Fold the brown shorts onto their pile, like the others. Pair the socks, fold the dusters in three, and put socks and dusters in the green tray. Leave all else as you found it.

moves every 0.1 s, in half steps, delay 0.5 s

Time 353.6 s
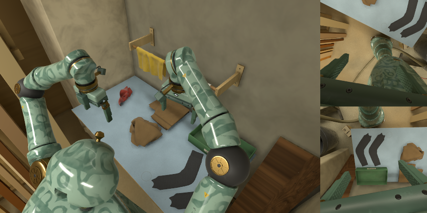C545 R510628369500600500417501556110e532596304 L435632376499600500583500444110e373611391

hold
B500502499
B501506498
B502513496
R497500502 L497500502 B504520495
B505527493
B506532491
B507538489
B508542488
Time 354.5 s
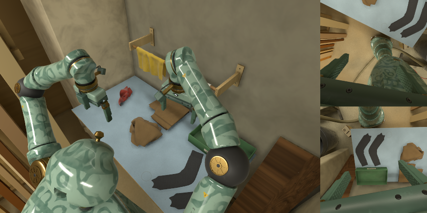C545 R510628369500600500417500556110e531596304 L435632377499600500583501444110e373611392

B509546487
B509550486
B510554485
B510556484
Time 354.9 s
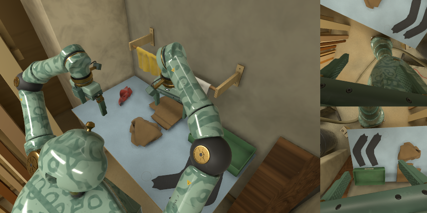C545 R501628378500600500419500558110e521596312 L427632388499600500581501441110e365611405

B511557484
B511556484
B511557484
B510555484
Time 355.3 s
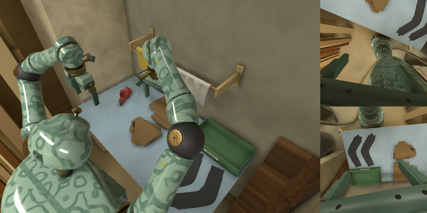C545 R490628391500600500421500562110e507596324 L416632404499600500579501438110e355611423

B510553485
B509550486
B509547487
B508543487
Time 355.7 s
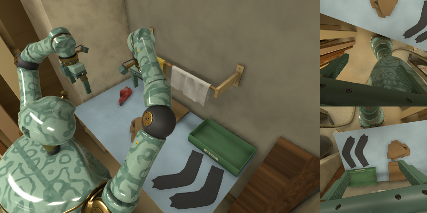C545 R478628404500600500424501565110e495596335 L405632420499600500576500435110e346611440

B507538489
B506533491
B505527493
B504520494
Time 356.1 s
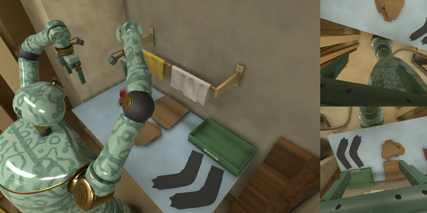C545 R467628419500600499427501568110e480596349 L395632438499600500573500432110e337611460

B502514496
B501507498
hold
hold
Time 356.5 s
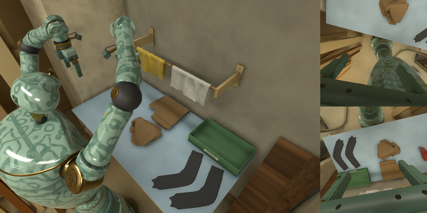C545 R460628430500600499429501570110e470596360 L388632451499600500571500429110e331611476

hold
hold
hold
hold
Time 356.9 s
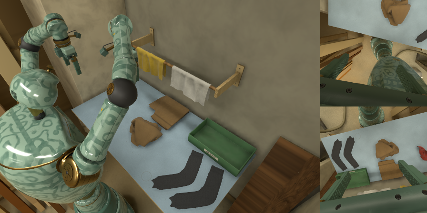C545 R458628433500600499430501571110e466596364 L386633455499600500570500429110e328611482

hold
hold
R500504500 L500504500
R500514500e501514502 L500514500e498510497
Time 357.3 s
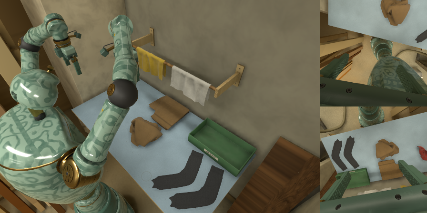C545 R458628433500600500430501571110e467596364 L386632455499600500570500429110e328611482

R500526500e501528502 L500526500e496522495
R500540500e503540500 L500538500e498534497
R500548500e508544501 L502548499e500542503
R502554499e513546500 L500554500e501548507
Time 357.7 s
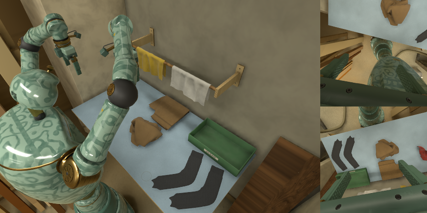C545 R458628433500600500430501571110e467596364 L386633455499600500570500429110e328612482

R502548499e510544500 L500548500e502546506
R500546500e508544501 L500546500e502544506
R500542500e507542502 L500542500e502542503
R500542500e507542502 L500542500e504542505
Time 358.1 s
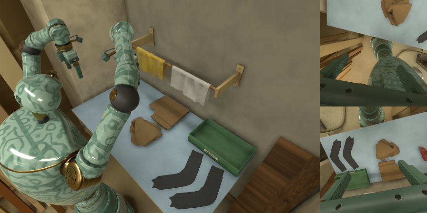C545 R458635433500600499430501571110e467601365 L386639455499600500570500429110e328616481

R500540500e507542502 L500540500e504542505
R499540498e507542502 L499540498e504542505
R499542498e507542502 L499542498e504544505
R499542498e510542503 L499542498e505544506
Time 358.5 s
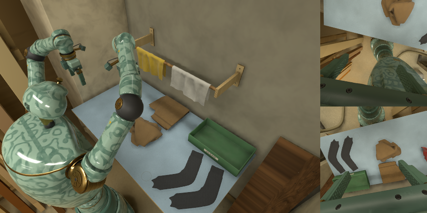C545 R458646433500600499430501571110e470611365 L387650455499600500570500429110e328626483

R499542498e510542503 L499542498e505544506
R499540498e508542504 L499540498e505542506
R499532498e504538502 L499532498e505538503
R498520497e501528502 L498522497e504530502
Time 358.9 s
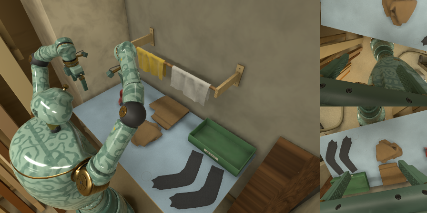C545 R458655433500600500430501571110e471620365 L387659455499600500570501429110e329635484

hold
hold
hold
R499502498
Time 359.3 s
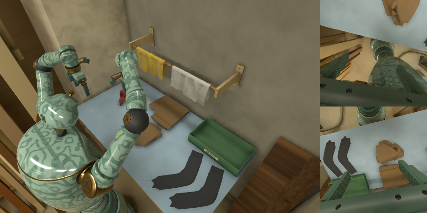C545 R458664433500600499430501571110e473629365 L387668455499600500570500429110e329645485

L500500500
R500504500 L503502500
R498518501 L509518508
R500538503 L519538518
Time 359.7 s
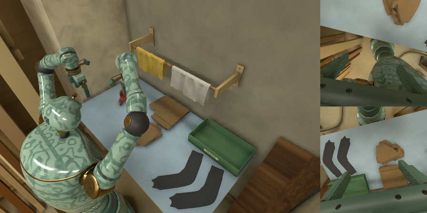C545 R458665433501600500430501571110e473633365 L386670455499600500570501429110e330648485

R502564509 L532560531
R503580510 L541574539
R502586509 L542580540
R499584508 L542578540
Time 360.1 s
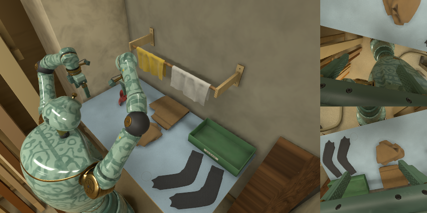C545 R458666433500600500430501571110e474633365 L387670455499600500570500429110e330648485

R499584508 L542578540
R500584510 L542580540
R502586509 L544582542
R502584509 L544580542
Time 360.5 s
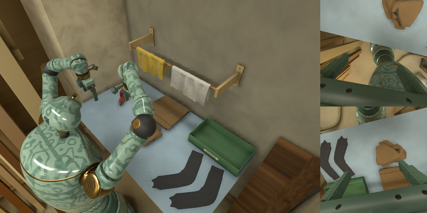C545 R458683434500600499430501571110e482641367 L395686463499600500570501429110e334657491

R501584507 L542580540
R499586508 L542580540
R500586510 L544580542
R500584510 L544580542
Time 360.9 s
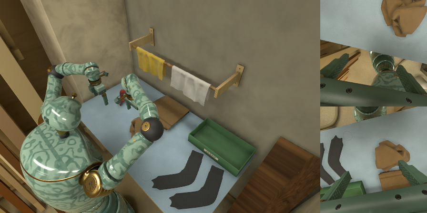C545 R458701437500600499430501571110e488650370 L404703472499600499570500429110e338665496

R501584507 L544580542
R501582507 L542576540
R499568506 L535562534
R501548504502502499500 L524544524
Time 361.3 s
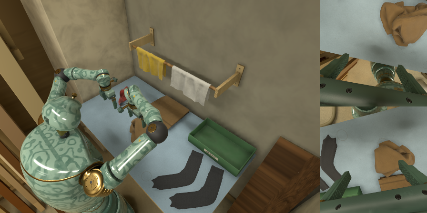C545 R458717438500600499430500571110e491657373 L412718480499600499570500429110e342671498

R498524501 L513522513
R499506498
L499498498502500499500
hold
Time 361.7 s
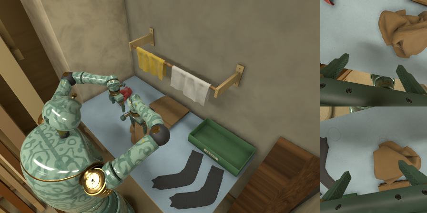C545 R459735440500600499430500571110e493667377 L421735488499600499570500429110e349679500

hold
L500500500
hold
B501500500
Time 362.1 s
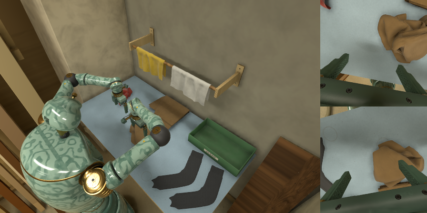C545 R459739441500600500430500572110e494671378 L424739491500600499570500429110e352682500

B505501500
R500500500 B510501500
B514502500
B518502500
B521503500
B522503500
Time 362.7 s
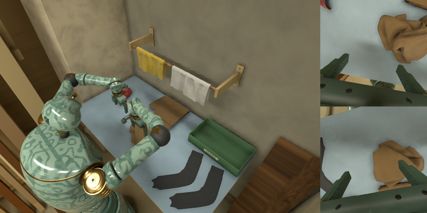C545 R459739441500600500430500572110e494671379 L424739491500600500570500429110e352682501

B522503500
B521503500
B518503500
B515502500
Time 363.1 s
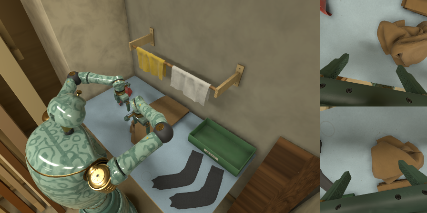C545 R463739446500600500430500572110e497671383 L428739496500600500570500429110e355682504

B511501500
B506501500
hold
hold
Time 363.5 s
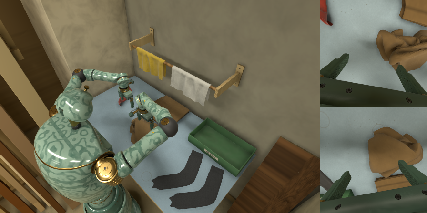C545 R469739454500600500430500572110e503671390 L434739503500600500570500429110e361682512

hold
hold
hold
R505498481 L512508498500500500496
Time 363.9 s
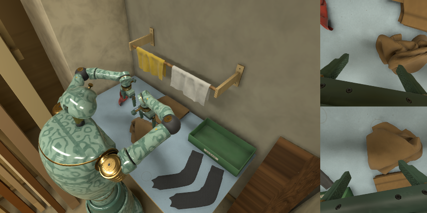C545 R471739457500600500430500572110e506671394 L436739507500600500570500429110e364682516

R509498460 L525516496500500500488
R516500436 L539526494
R520500423 L549532494500500500492
R521498417 L552536494
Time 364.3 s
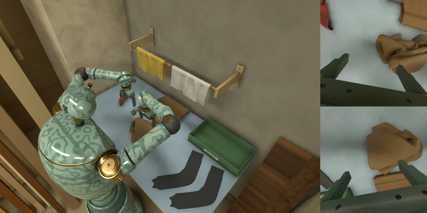C545 R471739457500600500430500572110e506671394 L436739506500600500570500429110e364682516

R521498417 L552536494502500499492
R519498415 L552536494
R521498414 L552536494502500499492
R522500416 L552536494
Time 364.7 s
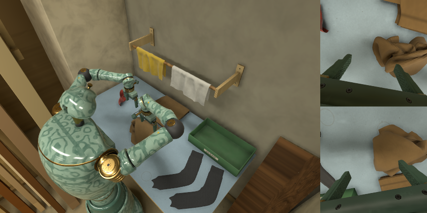C545 R474739445500600501430500572110e511670384 L444745506499600499570500429090e372684515

R522500419 L550534496502500499496
R516498433 L542528498
R511498450 L530520496
R504498473 L514510499
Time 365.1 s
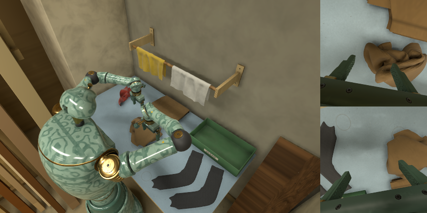C545 R478739429500600501430500572110e516670371 L454752505499600500570500429074e381688513

hold
R499500498
hold
hold
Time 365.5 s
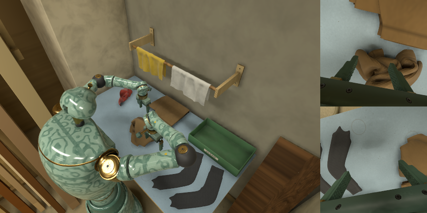C545 R483739413500600501430500572110e519671351 L464759504500600500570500429070e392693509

hold
hold
L499498498
hold
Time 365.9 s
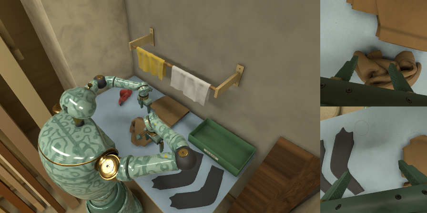C545 R483739412500600500430500572110e519671350 L465759504500600500570500429070e393693509

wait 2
L503508498500494500497
L503520495500488500500
L507534492500480500494
L507542492500474500488
L507544492500472500500
L505544493500472500493
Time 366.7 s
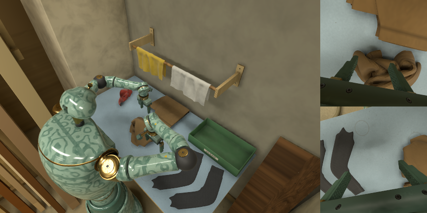C545 R483739412500600500430500572110e519671350 L465759504500600500570500429070e393693509

L505544493500472500500
L503544495499472498497
L501544494499476498500
L498546497502482499500
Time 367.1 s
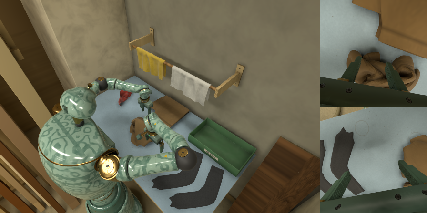C545 R483739412500600500430500572110e519671350 L466766503500600500579500439055e395697508

L498544497
L498542497500498500500
L495530491
L493518485
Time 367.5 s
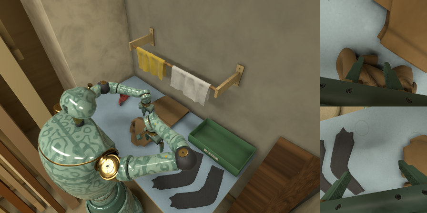C545 R483739412500600500430500572110e519671350 L467777502500600499591500459045e397705505

L496508488
hold
hold
hold
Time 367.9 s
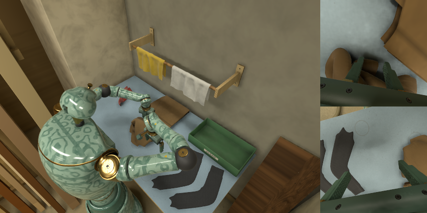C545 R483739412500600500430500572110e519671350 L467785501500600500593500464045e397709504

L498506497
L497510492
L497510492
hold
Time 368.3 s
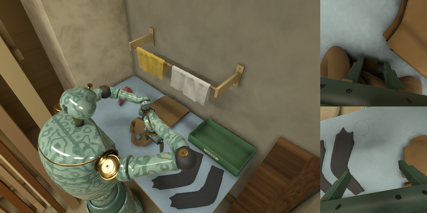C545 R483739412500600500430500572110e519671350 L466787499500600500593500464045e397711504

hold
hold
L498508497499498498494
hold
L499508498499500498495
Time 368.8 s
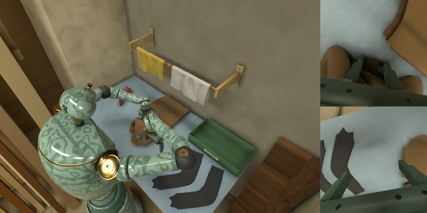C545 R483739412500600500430500572110e519671350 L466788498500600500593500464045e397711504

hold
L500508497499500498497
hold
L500508497499500498496
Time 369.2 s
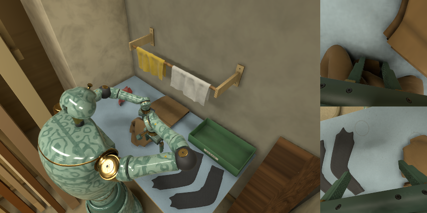C545 R483739412500600500430500572110e519671350 L466788498499600500594501465039e397711504

hold
L500508500499500498493
hold
L500508500500500497494
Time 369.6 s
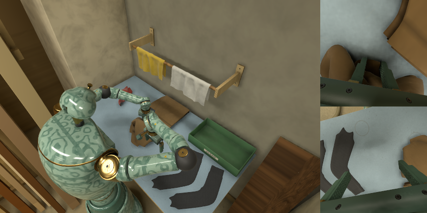C545 R483739412500600500430500572110e519671350 L466788498499600500593501464032e397711504

hold
L500508500500500500493
hold
L500510500499500498496
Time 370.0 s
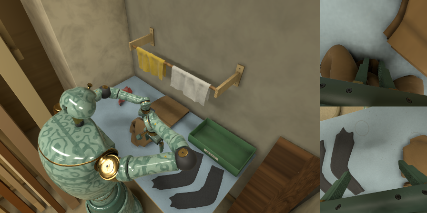C545 R483739412500600500430500572110e519671350 L466788498499600500593501464022e397711504

hold
L499508498500500500495
L499510498500498500495
hold
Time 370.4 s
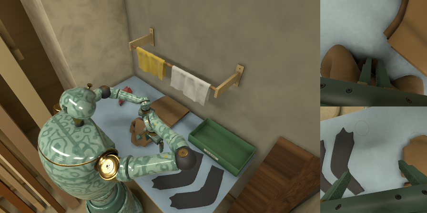C545 R483739412500600500430500572110e519671350 L466788498499600500593501464012e397711504

hold
hold
L497494502
L494478505
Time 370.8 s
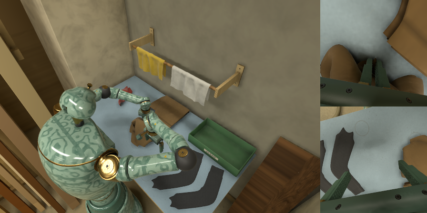C545 R483739412500600500430500572110e519671350 L466788498499600500593500464009e397711504

L489458509e483482514
L485442510
L485436510
L483438511
R500500500 L480440511
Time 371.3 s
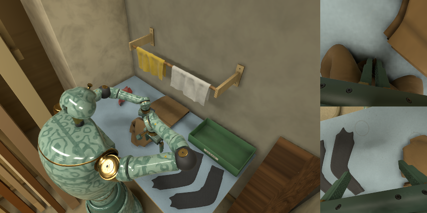C545 R483739412500600500430500572110e519671350 L466787498500600500594500465008e396710505

L478440507
L475442504
L476442502500500500500
L474442500
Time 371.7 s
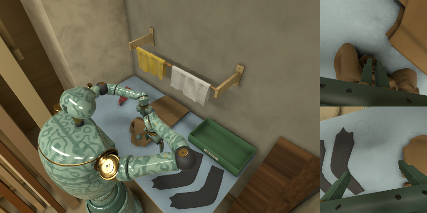C545 R483739412500600500430500572110e519671350 L463777500500600500594500465008e392705508

L472442500
L468442498
L465442495
L464444493
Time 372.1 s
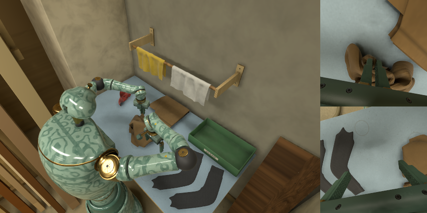C545 R483739412500600500430500572110e519671350 L458764502500600500594500465008e387697511

L464444493
L463444492
L460446488
L456448487
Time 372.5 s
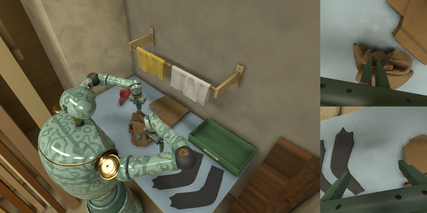C545 R483739412500600500430500572110e519671350 L452750502500600500594500465008e379688514

L456450487500500500500
L464458487
L474470490
L486482496
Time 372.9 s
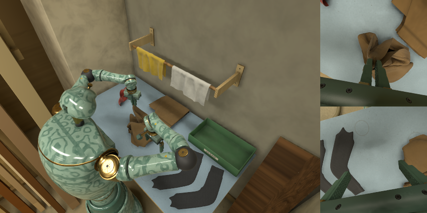C545 R483739412500600500430500572110e519671350 L444738500501600500594500465008e371682515

hold
hold
hold
hold
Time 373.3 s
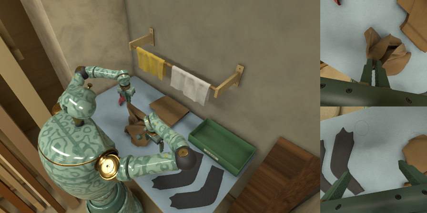C545 R483739412500600500430500572110e519671350 L436730498501600500594499465008e365678515

hold
hold
hold
hold
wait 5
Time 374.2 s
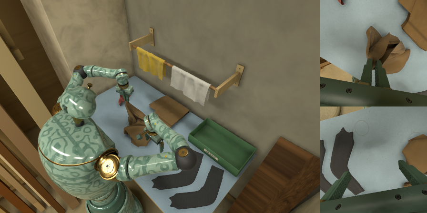C545 R483739412500600500430500572110e519671350 L434728497500600500594500465008e364677515

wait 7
R498496501499506506500 L502486499500496497500
R500492503502512512500 L503472498501492492500e494500499
R500490503501518517500 L503458495503486488500
R499488506501522520497 L505448493503482485500
R498486507500524523500 L506442495503482485500
R498486507500524523500 L506444495502482486500
R501486507502524522500 L506444495503480485500
R501486507502524522497 L506442495503480485500
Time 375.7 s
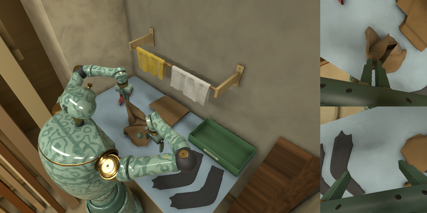C545 R483738413493600501436495577110e519672348 L435723497506600501595495470008e362677515

R498486507500524523500 L506442495503482485500
R498486507500526523500 L508442497502482483500
R499486508500526523500 L508442497503482482500
R499486508502524522497 L506442495503482485500
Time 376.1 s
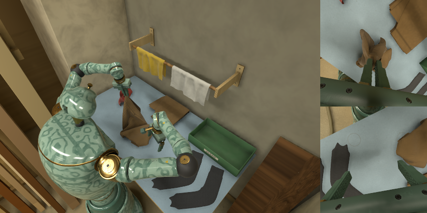C545 R483735414477597503453486587107e519676344 L437711496517598505597484484008e360673514

R498484507502524522500 L505440493503480485500
R501484507500524523500 L505442496503480485500
R499484508500524523500 L505442496505482483500
R500484510500524523500 L506442498505482483500
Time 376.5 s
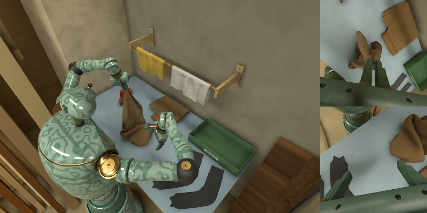C545 R483732416464593508470480593104e520678341 L438700496526596510597474495008e359670514

R500486510502524522500 L505442496502482483500
R502484509502526522496 L505440496502480483500
R502484509502526522500 L505440496503480485500
R502484509500524523497 L506440495503482485500
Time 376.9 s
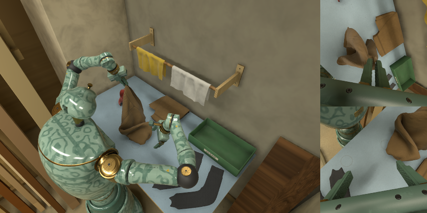C545 R483729418450585517494476597101e519682336 L439687495536592518592462509008e358665512

R502484509500524523500 L505442496505482483500
R500484510502524522500 L503442498505482483500
R502484509502524522500 L502442496502482483500
R502482509502524522497 L505440496502480483500
